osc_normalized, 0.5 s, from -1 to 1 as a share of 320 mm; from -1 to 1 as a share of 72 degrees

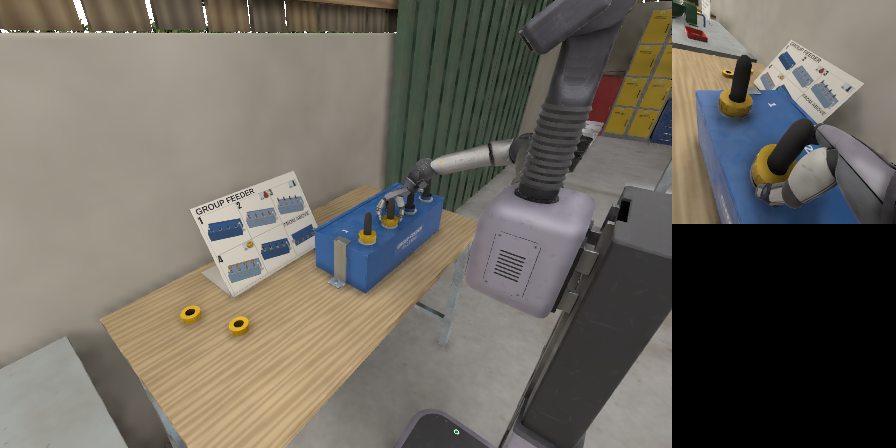R 469 -230 172, -18 35 -92, 89 46 0, 47, tips 13 9 105, 20 68 105, 6 69 105, -8 36 47. Base. Camera -24 619 713, 57 -65 -50, -76 -65 0

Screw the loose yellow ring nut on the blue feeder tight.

[0.001, 0.001, -0.002, -0.004, 0.001, 0.347, -0.49, 0.001, -0.033, 0.001, 0.002, 0.028, 0.000, 0.000, 0.020, 0.001, 0.000, -0.001, 0.009, 0.000, 0.000, 0.000]
